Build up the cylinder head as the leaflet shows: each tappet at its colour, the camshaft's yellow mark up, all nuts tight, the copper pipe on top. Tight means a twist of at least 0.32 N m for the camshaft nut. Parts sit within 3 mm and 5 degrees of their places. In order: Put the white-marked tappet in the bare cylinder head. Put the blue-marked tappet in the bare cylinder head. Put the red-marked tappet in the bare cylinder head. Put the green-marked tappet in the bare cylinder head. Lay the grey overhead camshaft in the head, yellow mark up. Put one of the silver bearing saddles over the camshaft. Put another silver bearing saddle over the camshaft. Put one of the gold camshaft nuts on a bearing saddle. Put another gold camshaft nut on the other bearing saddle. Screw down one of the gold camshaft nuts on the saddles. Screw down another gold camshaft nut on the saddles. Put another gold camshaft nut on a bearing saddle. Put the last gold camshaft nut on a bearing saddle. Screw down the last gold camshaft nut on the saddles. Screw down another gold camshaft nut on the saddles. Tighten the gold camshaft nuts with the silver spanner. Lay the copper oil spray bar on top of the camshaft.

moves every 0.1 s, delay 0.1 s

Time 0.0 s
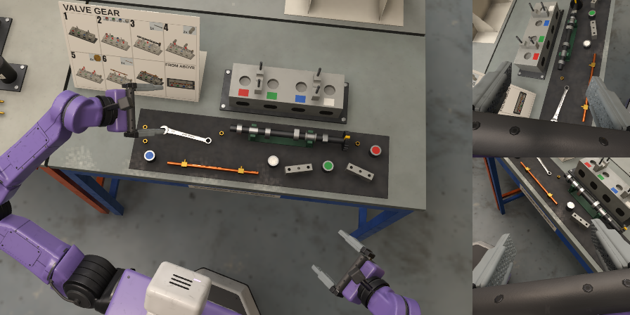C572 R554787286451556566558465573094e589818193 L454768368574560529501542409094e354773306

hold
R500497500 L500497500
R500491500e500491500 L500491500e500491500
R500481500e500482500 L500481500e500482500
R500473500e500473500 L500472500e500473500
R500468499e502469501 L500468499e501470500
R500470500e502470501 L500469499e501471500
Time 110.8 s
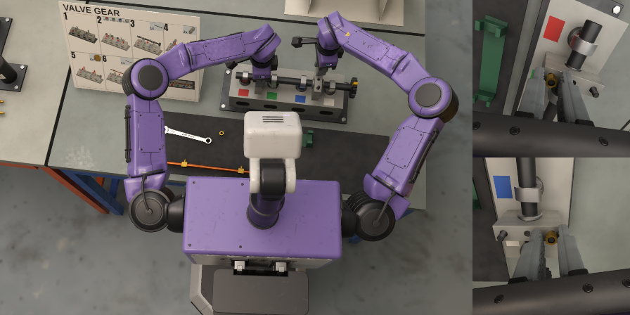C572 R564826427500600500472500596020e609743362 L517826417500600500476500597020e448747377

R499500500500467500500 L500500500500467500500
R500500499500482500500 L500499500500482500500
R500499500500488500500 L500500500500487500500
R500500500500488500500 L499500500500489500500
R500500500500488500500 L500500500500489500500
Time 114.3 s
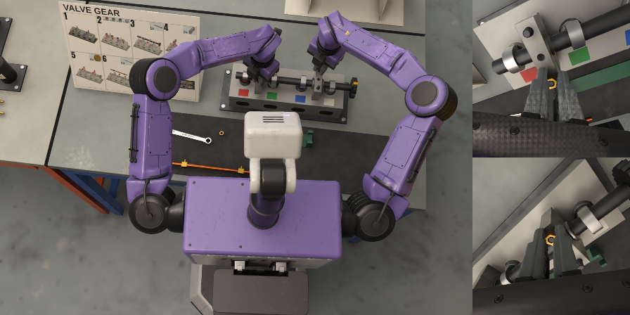C572 R564826427500600500553500415012e606739362 L518827418500600500552500414012e454738373

R500500500500573500500 L499500499500573500500
R500500500500574499500 L499500499500573500500
R499500500500573499500e493493500 L499500499500572500500e496504502
R499500500500573500500 L499500499500572500500
R499500500500571500500 L499500500500570500500
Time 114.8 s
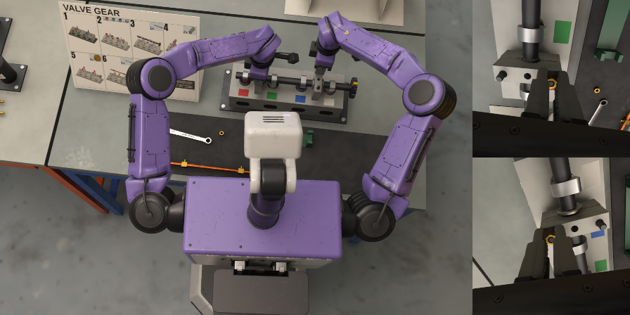C572 R564826427500600500459500409012e604737362 L518827417500600500458500409012e452740374

R499500500500566500500 L499500500500566500500
R499500500500552500500 L499500500500552500500
R500500500500536500510 L499500500500536500510
R500500500500520500508 L499500500500519500508
hold
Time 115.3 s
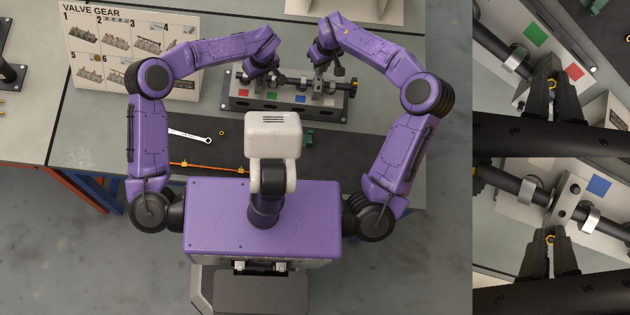C572 R564826427500600500409500459020e603736362 L517827417500600500409500459022e451742375

hold
R500500500
hold
hold
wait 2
R500500499500476500500 L500499500500476501500
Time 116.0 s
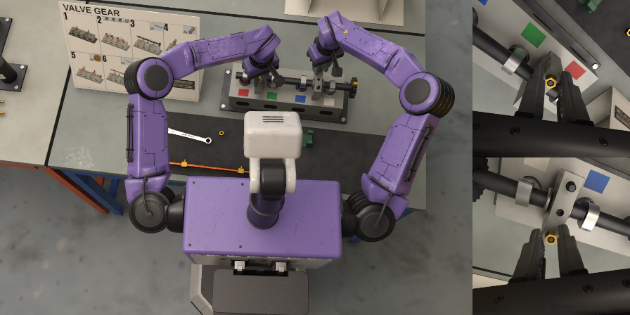C572 R564826427500600500408500461020e603736362 L517827417501600500408500461020e450742375

R500500499500451500500 L500499500500452501500e506495498
R500500499500432500500 L500499501500432501500
R500500500500427500500e503504500 L500500501500428500500
R500500500500427500500 L501499500500427500500
R500500501500426500500 L500500500500427500500e505494497
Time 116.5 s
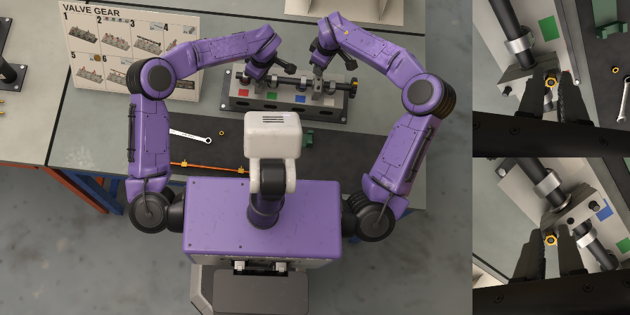C572 R564826427500600500461500408020e604738362 L517827418500600500461500408020e452740374

R499499500500427500500 L500500500500427500500
R500500500500427500500 L500500500501427500500
R500500499500427500500 L500500500501427500500
R500500500500427500500 L500499499500427500500e506492496
R500500500500427500500 L500499500500427500500
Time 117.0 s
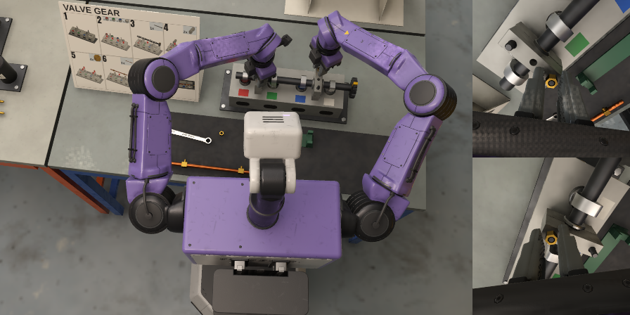C572 R564826427500600500572500430020e606740362 L517827417500600500571500430020e454738373

R500500500500427500500 L500499500500427500500
R500500500500427500500 L500500500500427500500
R500500500500427500500 L500500500500427500500e509492495
R500500500500427500500 L500500500500427500500
R500500500500427500500 L500500500500427501500
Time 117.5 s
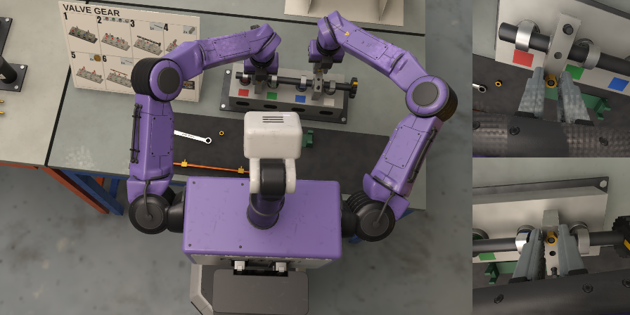C572 R564826427500600500595500531020e608742362 L517826418500600500595500531020e458734371

R500500499500427500500e502500499 L500500499500428501500
R500500499500427500500 L500499500500428501500
R500499500500426500500 L500500499500427500500
R500499500500426500500 L500500500501427500500e513490492
R500500500500427500500 L499500500500427500500
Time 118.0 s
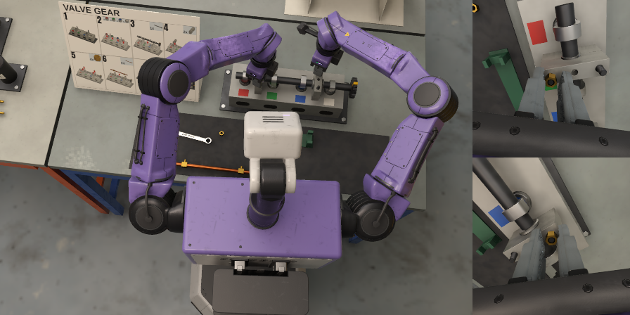C572 R564826427500600500516500599020e609742362 L517827417500600500517500598020e462731369

R500500500499428500500 L500500500500428500500
R500500500499430500500 L500499500500429500500e517492490
R500500500500434500500 L500500500500434500500
R500500500500447500500 L499499500500448500500
R500500499500463500486 L500499500500464500486e513495493
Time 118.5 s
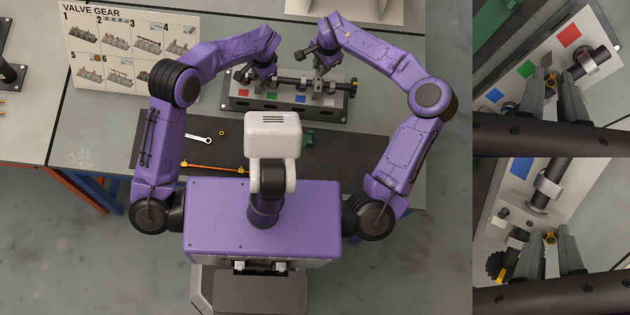C572 R564826427500600500425500566020e610744362 L517827418500600500426500567020e469728365

R499499500500481500500 L500500500500481500500
R499500500500492500500 L500500500
hold
hold
hold
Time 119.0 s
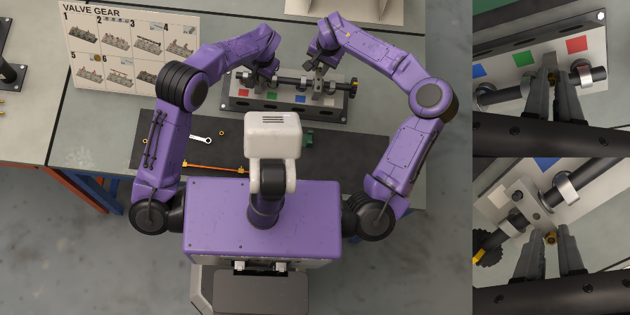C572 R564826427500600500415500553012e610744362 L517826418500600500416500554012e471727363

hold
hold
hold
hold
R500500500500524500500 L500500500500524500500
R500500500500549500500 L500500500500548500500
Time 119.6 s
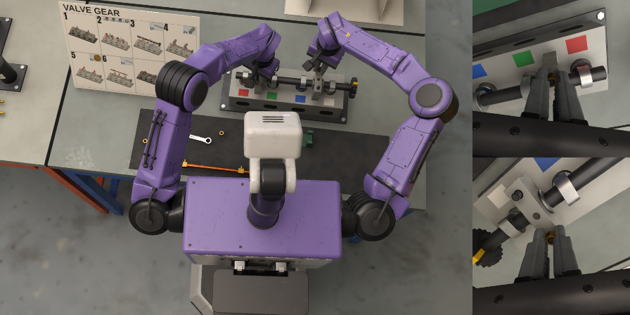C572 R564826427500600500422500563012e610744362 L517826418500600500424500564012e471727364

R500500500500568500500 L500500500500568500500
R500500500500572500500e497496500 L500500500500572500500
R500500500500573500500 L500500500500573500500
R500500500500573500500 L500500500500573500500e486508507
R500500500500573500500 L500500500500573500500
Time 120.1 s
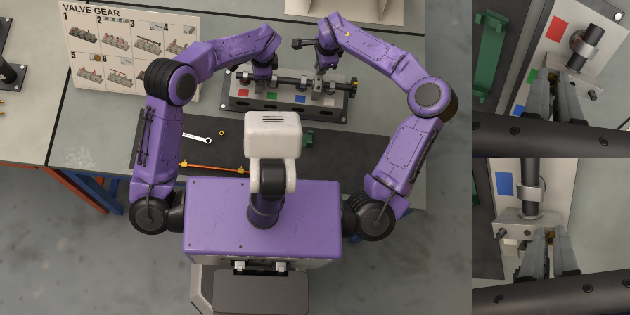C572 R564827427500600500508500600012e609742362 L517826417500600500509500600012e464730368

R500500500500573500500 L500500500500573500500
R500500500500573500500 L500500500500573500500
R500500500500574500500 L500500500499573500500e489508506
R500500500500574500500 L500500500499573500500
R500500500500573500500e496494499 L500500500499573500500
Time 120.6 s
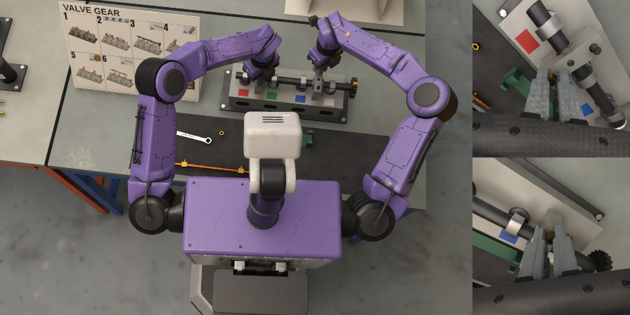C572 R564827427500600500596500529012e608742362 L517826417499600500596501528012e459734371

R500500500500573500500 L500500500500573500500
R500500500500573500500 L500500500500573499500
R500500500500573500500 L500500500499572499500e493506504
R500500500500573500500 L500500500499572500500
R500500500500573500500 L500501500500573500500
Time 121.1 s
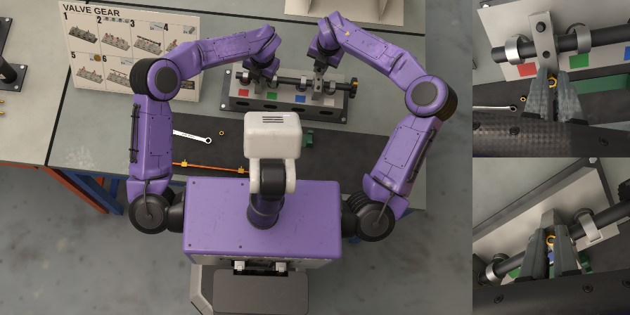C572 R564827427500600500570500429012e607740362 L517827417499600500570500428012e455737373

R500500500500573500500 L500501500500573500500
R500500500500573500500 L500501500499573500500
R500500500500573500500 L500501500499573500500
R500500500500574500500 L500501500499573500500e497505502
R500500500500573500500e492493500 L500501500499573500500
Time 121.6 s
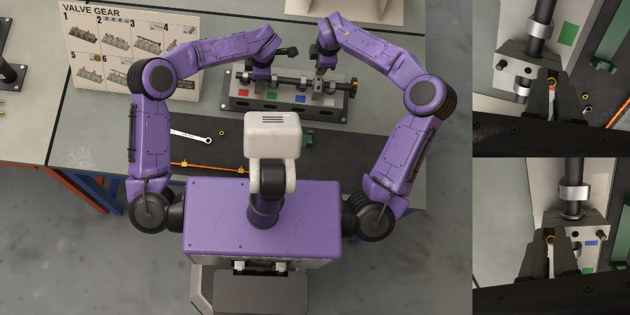C572 R564827427500600500469500405012e605738362 L517827418499600500468500405012e453740374

R500500500500571500500 L500501500499570500500
R500500500500566500500 L500500500499566500500
R500500500500552500500 L500500500499552500500
R500500500500536500510 L500500500500536500510
R500500500500519500508 L500500500500519500508
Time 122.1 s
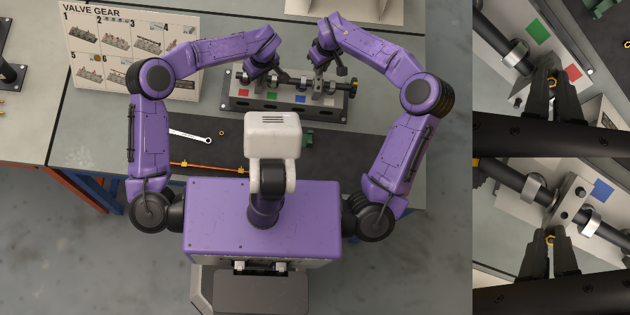C572 R564827427500600500410500457022e603736362 L517827418500600500410500457022e451742375

hold
R500499500500502500500
hold
hold
hold
R500500500500476500500 L500500500500476500500
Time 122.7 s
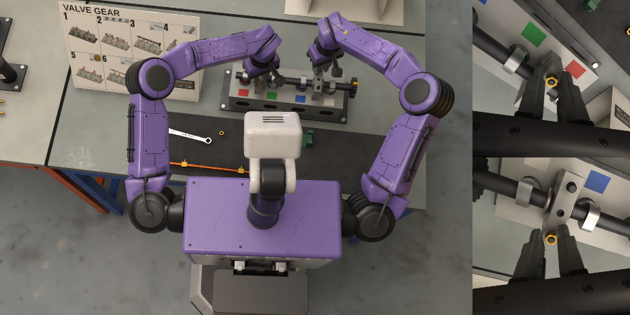C572 R564827427500600500408500460020e603736362 L517827418500600500408500460020e451742375

R500500500500451500500 L500500499500452500500e503496498
R500500499500432500500 L500500500500432500500
R500500499500427500500 L500500499500428500500
R500500499500427500500 L500500500500427500500e503495498
R499500500500427500500 L500500500500427500500
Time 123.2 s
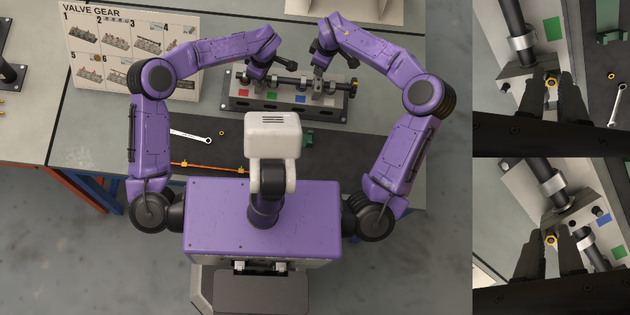C572 R564827427500600500482500402020e605738362 L517827417500600499481499402020e453740374

R499500500500427500500 L500500500500427500500
R500501500500427500500 L500500500501427500500e505492496
R500500500500427500500 L500500500501427500500
R501500500500427500500 L500500500501427500500
R500499500500427500500 L500499500500427500500
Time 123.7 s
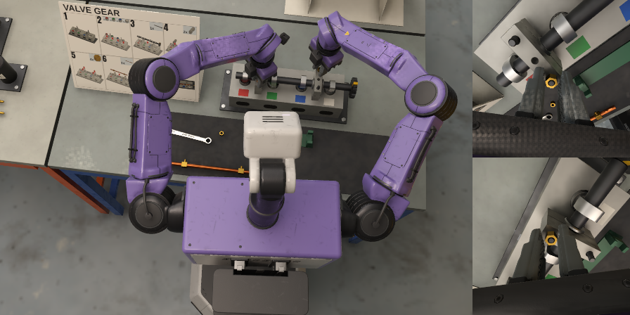C572 R564827427500600500579500438020e607740362 L517827418500600500578500438020e455738373

R500500500500426500500e501501500 L500499500500427500500e507492496
R499500500500426500500 L500500500500427500500
R499500500500427500500 L500500499500427500500
R500500500500427500500 L500500499500427500500e510491494
R500500500500427500500 L500499500500427500500
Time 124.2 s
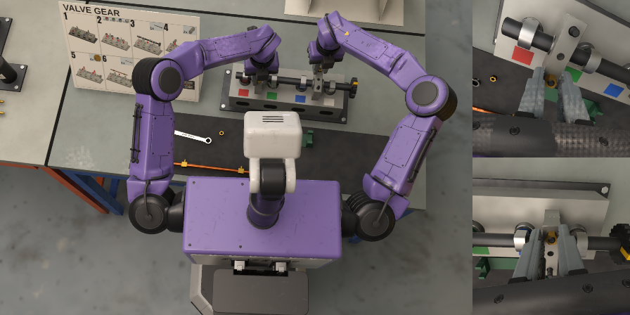C572 R564827427500600500595500531020e607741362 L517827417500600500595500530020e458734371

R500500500500427500500 L500500500500427500500
R500500499500427501500 L500499500500427500500
R500500500500427501500 L499500499500427500500e513491493
R500500500500427501500 L500500500500427500500
R500500500500427500500 L500500500500427500500
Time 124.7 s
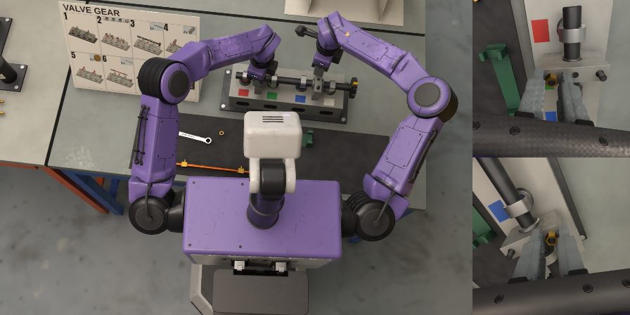C572 R564827427500600500516500599020e609743362 L517827417500600500517500599020e463731368

R500500500500427500500 L500500500500427500500
R500499500500429500500 L500500500499430500500e517492491
R500499500500434500500 L500500500499434500500
R500499500500448500500 L500499500500448500500
R500500499500464500486 L500499500500464500486e512495492
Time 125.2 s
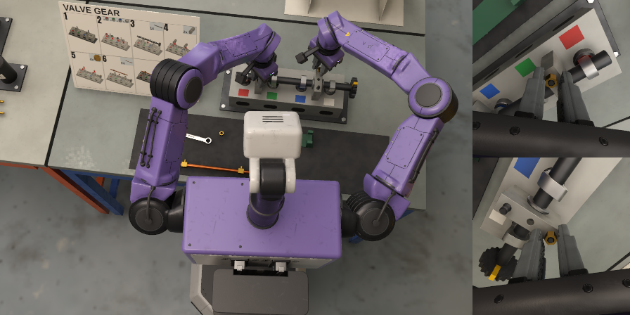C572 R564827427500600500422500562019e610744362 L517827418500600500422500563020e470727365

R500500499500481500500 L499500500500481500500
L500500500
R499500499500498500500
hold
hold
R500500500500524500500 L500500500500525500500
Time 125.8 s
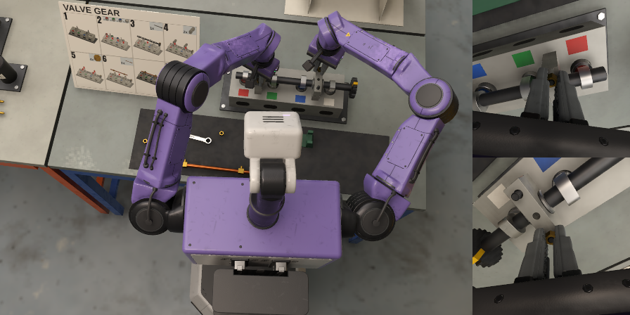C572 R564827427500600500415500553012e610744362 L517827418500600500416500554012e472727363

R500500500500548500500e497497500 L500500499500549500500
R500500500500568500500 L500500499500568500500
R499500500500573500500 L500500500500572500500
R499500500500573500500 L500500500500572500500e484508510
R499500500500573500500 L500500500500573500500
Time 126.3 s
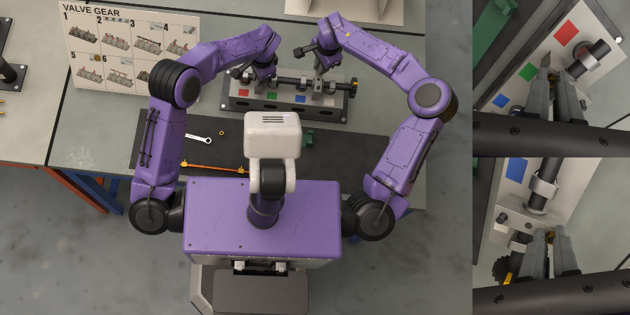C572 R564827427500600500475500597012e609743362 L517827418500600500477500597012e465730367

R500500500500573500500 L500500500500573500500
R500500500500573500500 L500500500499573499500
R500500500500573500500 L500500500499573499500e488509507
R500500500500573500500 L500500500500573500500
R500500500500574500500e496495500 L500500500500573500500
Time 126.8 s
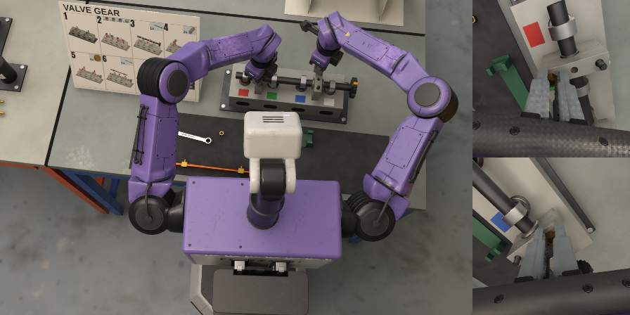C572 R564827427500600500574500567012e608742362 L517827417500600499575500566012e460733370

R500500500500574500500 L500500500500573500500
R500500500500573500500 L500500500500573499500
R500500500500573500500 L500500500500573499500
R500500500500573500500 L500500500500573500500e493507504
R500500500500573500500 L500500500500573500500
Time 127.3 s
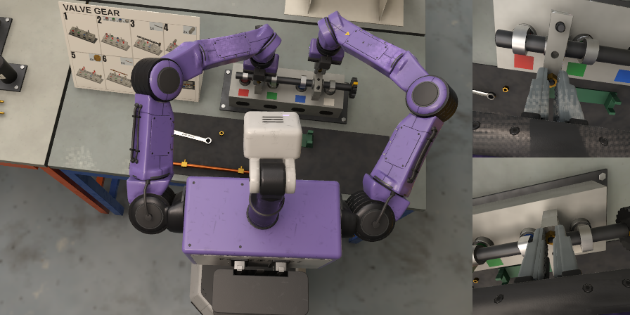C572 R564827427500600500594500465012e607741362 L517827417500600500593500464012e455737373

R500500500500573500500 L500500500500573500500
R500500500500573500500 L500500500500572500500
R500500500500574500500e494494500 L500500500499572500500e496505502
R500500500500573500500 L500500500499573500500
R500500500500573500500 L500500500499573500500
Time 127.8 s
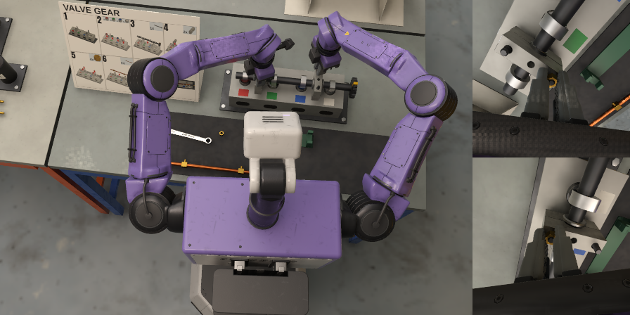C572 R564827427500600500512500401012e606739362 L517827417500600500512500401012e453739374

R500500500500573500500 L500500500500573500500
R500500500500571500500 L500500500500571500500
R500500500500566500500 L500500500500566500500
R500500500500552500500 L500500500499552500500e499502501
R500500500500536500510 L500500500499536500510
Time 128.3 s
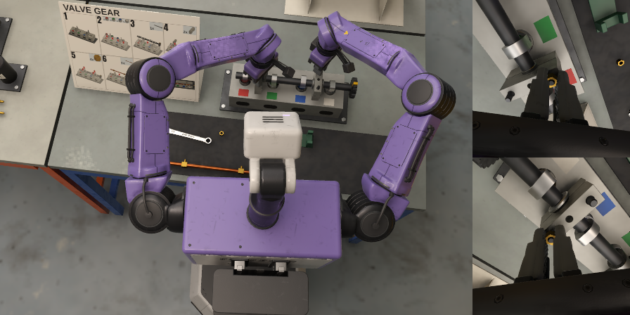C572 R564827427500600500416500445012e604737362 L517827418500600500416500446012e451742375

R500500500500519500508 L500500500500519500508
R500500500500508500500 L500500499500508500500
hold
hold
L500500500
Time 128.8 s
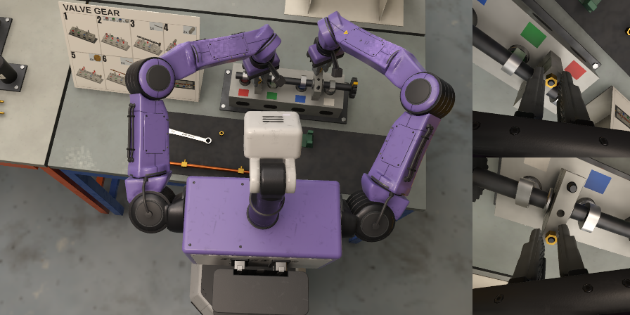C572 R564827427500600500408500460020e603736362 L517827417500600500408500461020e451742375

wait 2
R500500499500481500500 L500500500500476500500
R500500499500461500500 L500500500500451500500
R500500499500445500500 L500500500500432500500
R500500500500442500500 L500500500500427500500e504494497
R500500500500442500500 L500500500500427500500
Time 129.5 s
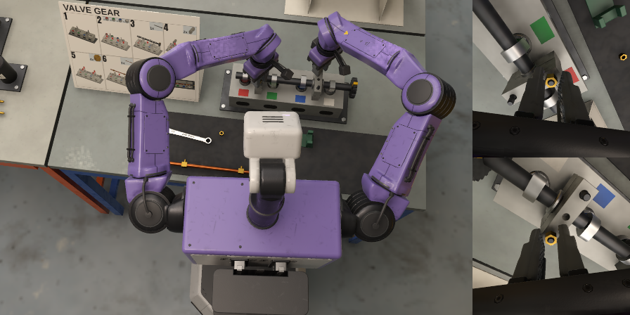C572 R564827427500600500434500425020e605738362 L517827417500600500442500419020e452741375

R500500500500441500500 L500499500501426500500
R500500500500441500500e501502500 L500500500501426500500
R500500500500441500500 L500500500500426500500
R499499500500441500500 L500500500500427500500e506494497
R500500500500441500500 L500499500500427500500
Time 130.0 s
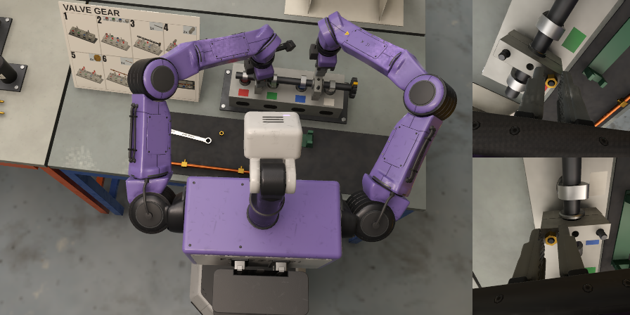C572 R564827427500600500524500403020e606739362 L517827418500600500556500417020e454739374

R500500500500441500500 L500499500500427500500e508490495
R501500500500442500500 L500500500500426500500
R500499500500442500500 L500500499500427500500
R499500499500441500500 L500500499500427500500
R500500499500441500500 L499500500500427500500e509492495
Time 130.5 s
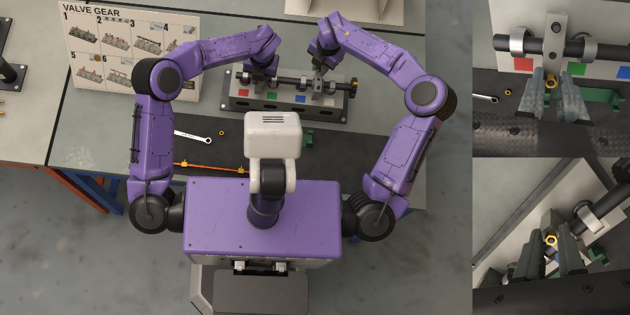C572 R564827427500600499586500448020e607741362 L517827417500600500600500500020e457735372

R500500500500441500500 L500500500500426500500
R500500500500441500500 L500500500500426500500
R500500500500441501500 L501499500500427500500e512491493
R500500500500441501500 L500500500500427500500
R500500500500442501500 L500499500500427500500
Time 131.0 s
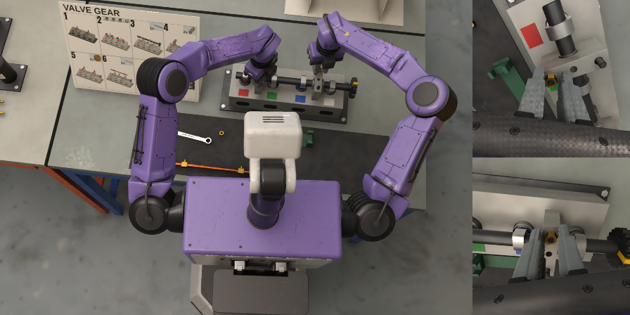C572 R564827427500600499591500541020e608742362 L517827418500600500536500593020e462731369

R500500500500442500500 L500500499500426500500e515491491
R500500500500442500500 L499500500500427500500
R500499500500443500500 L500500500500429500500
R500499500500447500500 L500499500500434500500
R500500500500458500500 L500500500499448500500e516494491
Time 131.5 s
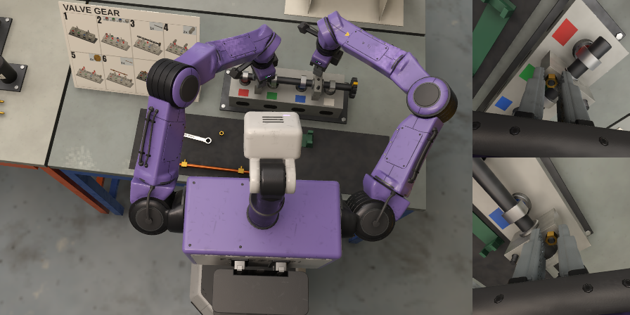C572 R564827427500600500529500596020e609743362 L517827418500600500435500576020e468728365

R500500499500471500486 L500500500500464500486e519493489
R500500499500485501500 L500500500500481500500
hold
R500500499500498500500
hold
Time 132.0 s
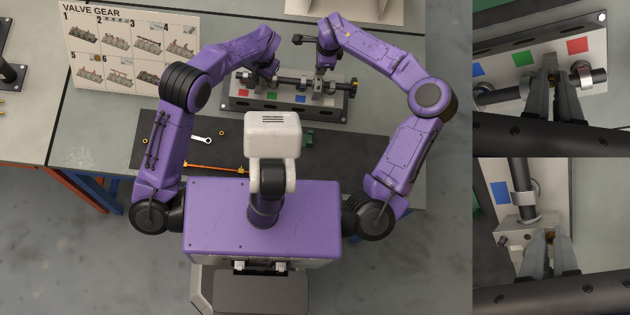C572 R564827427500600500503500600012e609744362 L517827418500600500414500551012e473727362

hold
hold
R500500500500522500500 L500500499500524500500
R500500500500543500500e497496500 L500500500500549500500e480506511
R500500500500561500500 L500500500500568500500
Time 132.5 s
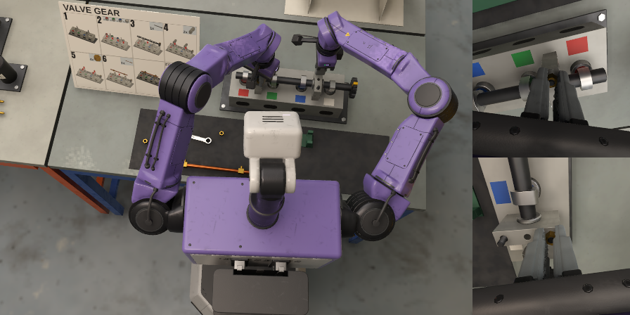C572 R564827427500600500522500597012e609743362 L517827418500600500428500569012e471727364

R500500500500564500500 L500500500500573500500
R500500499500565500500 L500500500500573499500
R500500499500564500500 L500500500500574500500e484508508
R500500499500565500500 L500500500500573500500
R500500499500564500500 L500499500500573500500
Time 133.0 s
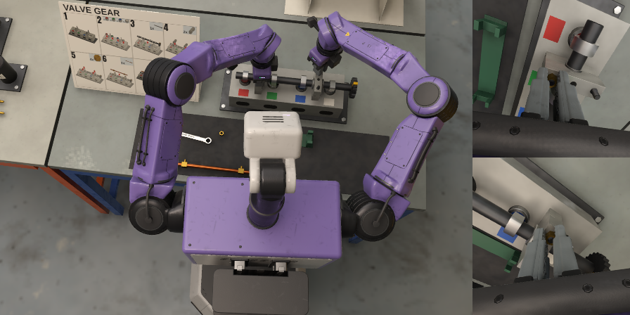C572 R564827427500600500593500538012e608742362 L517827417500600500528500596012e463731369

R500500499500565500500 L500499500500573500500
R500500499500564500500 L500499500500573500500e489508506
R500500499500565500500 L500500500500574500500
R500500499500565500500e494495501 L500500500500574500500
R500500499499565500500 L500500500500574500500
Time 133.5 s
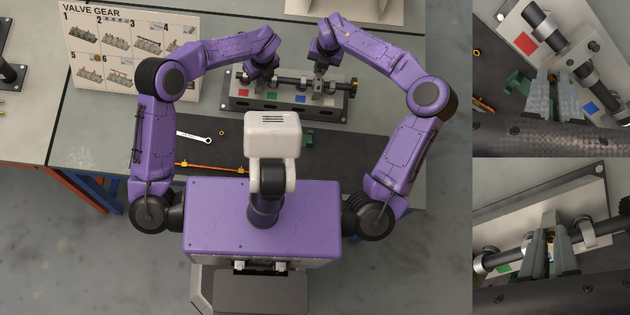C572 R564827427500600500589500454012e608741362 L517827417500600500596500530012e458735372

R500500500499564500500 L500500500500573500500
R500500500500564500500 L500500501500573500500e493507504
R500500500500565500500 L500500500500573500500
R500500499500565500500 L500500500500574500500
R500500499499565500500 L500500500500573500500
